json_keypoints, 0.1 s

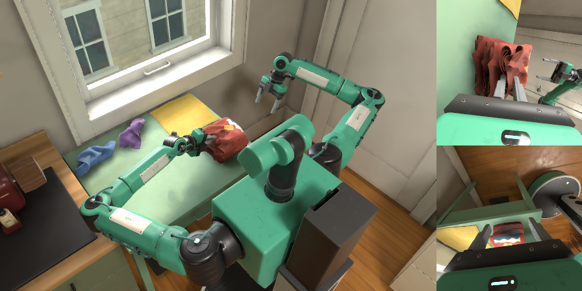R 505 -442 904, 0 35 -94, -100 -1 0, 85. L 533 -160 845, 0 -89 -46, 0 -46 89, 16. Base. Camera -249 470 1912, 51 -44 -74, -64 -77 1
{"right": {"points": [505.5, -483.3, 1016.1, 557.8, -441.3, 903.7, 453.0, -442.2, 903.4]}, "left": {"points": [533.0, -53.5, 899.7, 532.7, -168.6, 861.1, 532.6, -152.1, 828.8]}, "base": [0.0, 0.0, 0.000]}

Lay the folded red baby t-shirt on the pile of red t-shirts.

{"right": {"points": [505.5, -483.5, 1016.0, 557.8, -441.5, 903.5, 453.0, -442.4, 903.3]}, "left": {"points": [533.1, -54.9, 902.3, 532.9, -169.9, 863.5, 532.8, -153.3, 831.3]}, "base": [0.2, -0.1, 0.000]}
